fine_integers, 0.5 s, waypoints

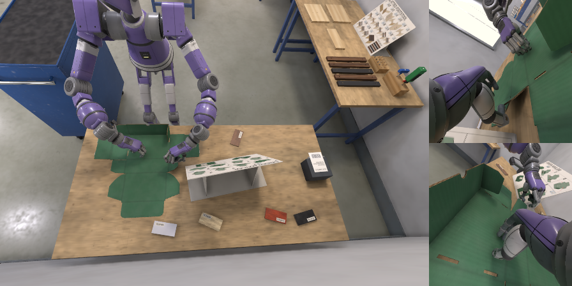R 553 -51 18, 11 -1 -99, 17 99 1, 31, tips 14 23 125, 21 69 126, 4 67 125, -12 68 122. L 644 153 51, 51 -23 -83, -21 90 -37, 24, tips 15 -20 105, 16 -75 107, 6 -44 74, -10 -40 66. Base. Camera 1019 259 1039, -44 10 -89, 8 99 8
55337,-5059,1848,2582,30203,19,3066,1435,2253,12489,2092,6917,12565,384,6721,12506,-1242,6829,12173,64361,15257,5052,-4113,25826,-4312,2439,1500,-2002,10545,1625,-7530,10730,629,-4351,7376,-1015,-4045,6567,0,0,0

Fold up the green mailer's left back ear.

55095,-5291,133,2600,30303,-164,2230,1993,3200,12312,2135,7053,12626,388,6722,12487,-1244,6824,12176,64894,10257,6531,-3363,27140,-2329,2491,2137,-2001,10547,1583,-7477,10696,630,-4433,7304,-1017,-4060,6500,2,-12,-1
